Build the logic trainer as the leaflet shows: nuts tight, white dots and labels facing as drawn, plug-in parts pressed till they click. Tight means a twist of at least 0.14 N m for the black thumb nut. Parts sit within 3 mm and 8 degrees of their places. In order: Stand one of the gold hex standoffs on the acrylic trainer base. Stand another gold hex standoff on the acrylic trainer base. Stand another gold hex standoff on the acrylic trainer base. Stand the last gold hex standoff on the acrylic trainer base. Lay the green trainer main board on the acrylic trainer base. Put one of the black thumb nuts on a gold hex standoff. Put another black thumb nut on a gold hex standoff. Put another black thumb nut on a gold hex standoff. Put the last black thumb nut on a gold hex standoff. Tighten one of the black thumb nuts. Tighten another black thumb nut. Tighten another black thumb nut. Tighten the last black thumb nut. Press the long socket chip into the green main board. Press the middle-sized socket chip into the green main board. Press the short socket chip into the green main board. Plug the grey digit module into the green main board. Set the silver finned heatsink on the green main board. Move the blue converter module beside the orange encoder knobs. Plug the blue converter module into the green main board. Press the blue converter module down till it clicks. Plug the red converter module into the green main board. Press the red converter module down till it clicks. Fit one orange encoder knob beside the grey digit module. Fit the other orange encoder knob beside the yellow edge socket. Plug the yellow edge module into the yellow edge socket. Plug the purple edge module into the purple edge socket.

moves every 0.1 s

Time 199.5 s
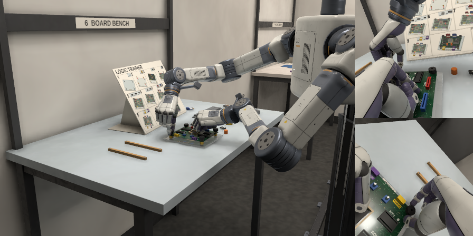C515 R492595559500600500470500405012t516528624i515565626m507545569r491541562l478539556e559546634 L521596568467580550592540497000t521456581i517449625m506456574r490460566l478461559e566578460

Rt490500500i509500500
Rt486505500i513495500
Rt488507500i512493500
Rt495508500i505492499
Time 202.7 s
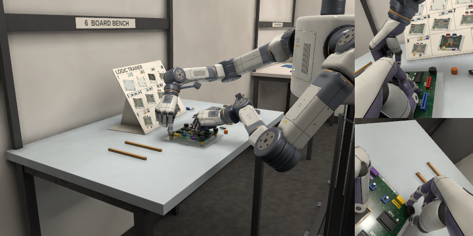C515 R492595559500600500470500405003t507534624i521560626m507545569r491541562l478539556e558546634 L520596568467580550592540497000t521456581i517449625m506456574r490460566l478461559e566578460

Rt511508497i495490496
Rt511509497i497490497
hold
Rt505497500i499502500 Li498495501
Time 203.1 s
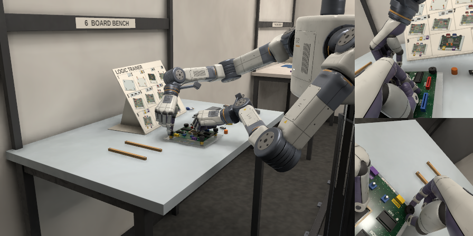C515 R491595559500600500470500405005t513532624i516561626m507545569r491541562l478539556e559546634 L520596568467580550592540497000t521456581i517450625m506456574r490460566l478461559e566578460

Rt503494500i499505500
hold
Rt496497500i505502500
Rt489501500i510498500
